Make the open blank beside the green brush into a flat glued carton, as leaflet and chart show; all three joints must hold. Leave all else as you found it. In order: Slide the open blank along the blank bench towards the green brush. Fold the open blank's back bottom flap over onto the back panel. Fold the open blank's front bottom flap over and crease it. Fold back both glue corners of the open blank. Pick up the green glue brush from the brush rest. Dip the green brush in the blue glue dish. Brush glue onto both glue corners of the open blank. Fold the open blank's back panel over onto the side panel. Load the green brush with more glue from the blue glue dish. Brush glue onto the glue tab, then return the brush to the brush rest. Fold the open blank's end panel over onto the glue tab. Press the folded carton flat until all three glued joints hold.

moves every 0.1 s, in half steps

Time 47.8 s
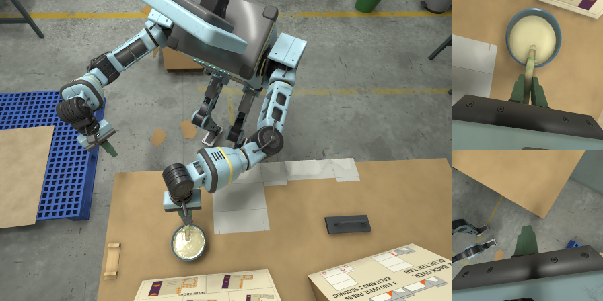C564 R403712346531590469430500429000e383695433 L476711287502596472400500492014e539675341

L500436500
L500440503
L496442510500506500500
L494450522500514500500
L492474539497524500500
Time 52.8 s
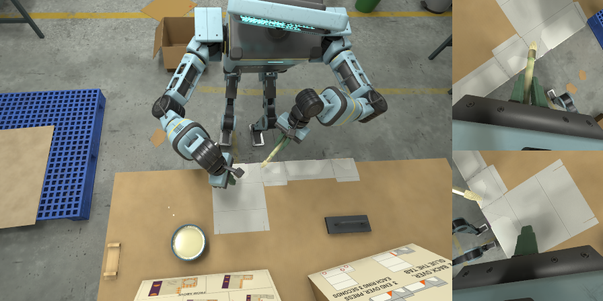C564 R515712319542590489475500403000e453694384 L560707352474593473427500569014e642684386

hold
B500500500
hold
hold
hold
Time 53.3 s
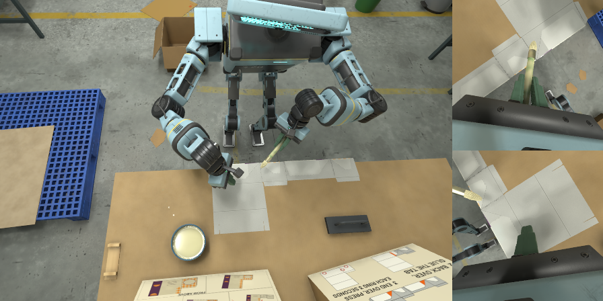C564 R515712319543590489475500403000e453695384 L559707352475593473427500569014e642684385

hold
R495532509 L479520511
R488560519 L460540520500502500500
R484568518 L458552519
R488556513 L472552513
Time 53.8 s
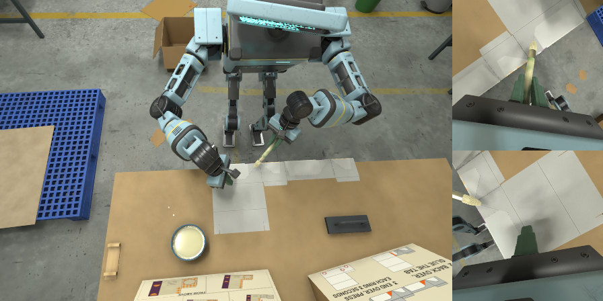C564 R513722322543590489475500403000e449700388 L553715355475593473428500569014e638687385

R496544507 L485540508
R499532501 L494522503
R500518500 L493508505
L489506509
L495506512
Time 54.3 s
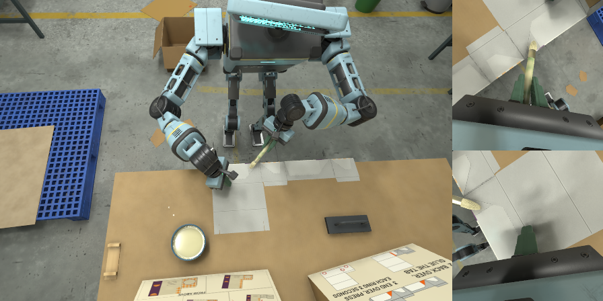C564 R512728323543590489475500403000e448703390 L550720357474592472428501569014e636691385

L505504513
R500508500 L513504506
L517504499
L514504491
L505504486
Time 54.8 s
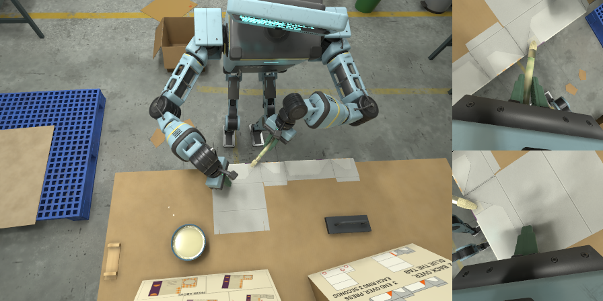C564 R512728323543590488475500403000e448703390 L552720358473592473429500570014e639691386

L494504486
L486504495
L486504504
L493506510
L503506511
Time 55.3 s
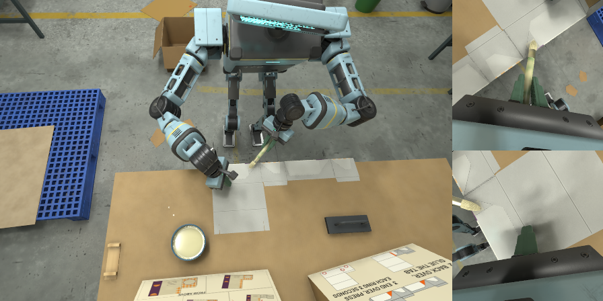C564 R512728323543590489475500403000e448703390 L550721357474592472428501569014e636691385

L513504509
L517504499
L514504491
L502504486
L492504488
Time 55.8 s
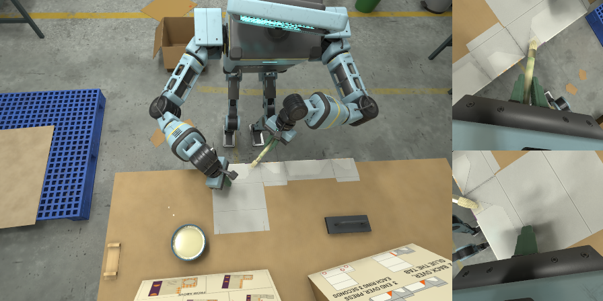C564 R512728323543590488475500403000e448703390 L552721357473592473429500570014e639691386

L486504495
L486506504
L495506509
L505504513
L513504506
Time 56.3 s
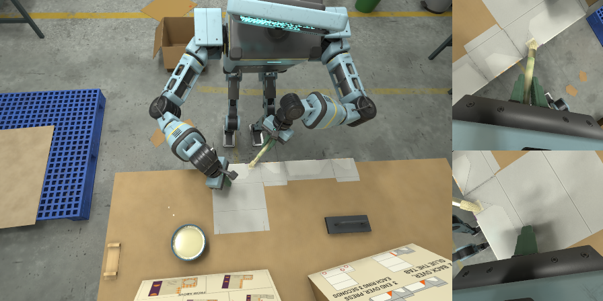C564 R512728323543590489475500403000e448703390 L550721358474592472428501569014e637691385

L517504499
L511504491
L502504486
L492504488
L486506495
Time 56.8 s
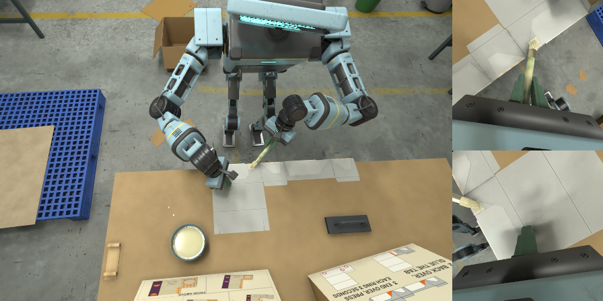C564 R512728323543590488474500403000e448703390 L551721356473592473428500570014e638691385

L487506505
L493506510
L503506511
L513504509
L517504499
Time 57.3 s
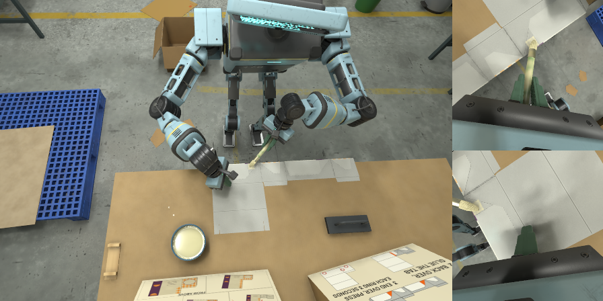C564 R512728323543590488475500403000e448703390 L551721358473592472428500570014e638692385

L517500491
L522480490
L536460493503496497500
L566464495501494499500
L593482495501492499500
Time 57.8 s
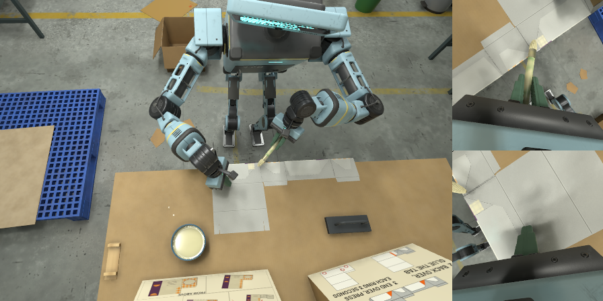C564 R512728323543590489475500403000e448703390 L560715357475593473427500568014e645689387

L607492495503490497500
L607492495503490497500
L607492495503490497500e580488548
L607492495503490497500e576486553
L607492495503490497500e571488556
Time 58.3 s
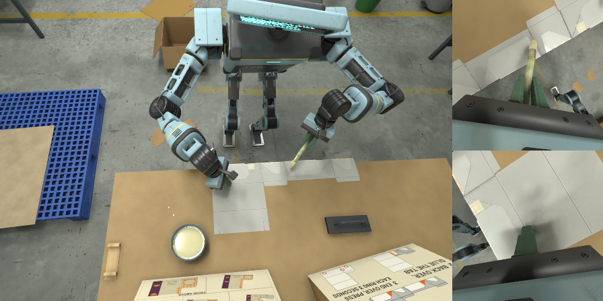C564 R512728323543590489475500403000e448703390 L590712356479594473421500561014e667687400

L607494495504490498500
L606492496504490498500
L602492495503490497500
L585494496503492497500
L562496497501494499500
